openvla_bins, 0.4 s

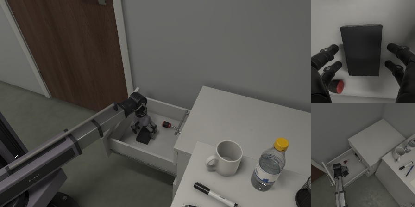R -60 162 1437, 11 72 69, -91 -21 37, 87, tips 18 -52 147, 18 52 147, -18 51 146, -18 -52 147. Camera 1485, -4 -70 -71

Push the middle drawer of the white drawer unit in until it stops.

127 106 105 128 129 127 178 128 128 128 128 128 128 128 128 128 128 128 128
